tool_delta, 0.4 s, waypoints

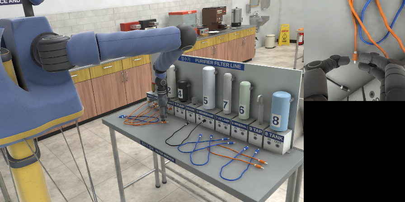R 16 752 1605, 0 100 2, 9 -2 100, 22, tips 0 -23 159, 15 21 160, -15 21 160. Camera 788, -3 36 93, 100 8 0

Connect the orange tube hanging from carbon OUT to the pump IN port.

R500498531499499499500t500500500i500501500m500500500
